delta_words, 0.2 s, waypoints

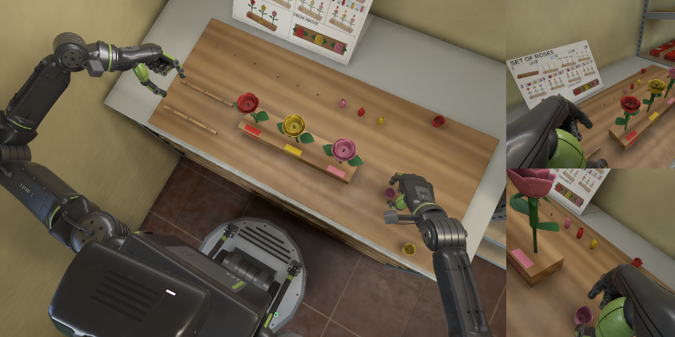R 241 946 135, -25 97 5, 17 0 98, 25, tips 15 19 125, 15 75 125, 6 43 74, -10 40 66, -21 39 60. L -304 749 388, 40 85 -35, -73 7 -68, 31, tips 15 -15 125, 15 -79 126, 6 -44 74, -10 -40 66, -22 -39 59. Base. Camera 1017, -13 97 22, 99 14 0

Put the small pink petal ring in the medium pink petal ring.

R right 4 down 12 away 1 close 1t500500500i500500500m500500500r500500500l500500500 L right 0t500500500i500500500m500500500r500500500l500500500 B500500500
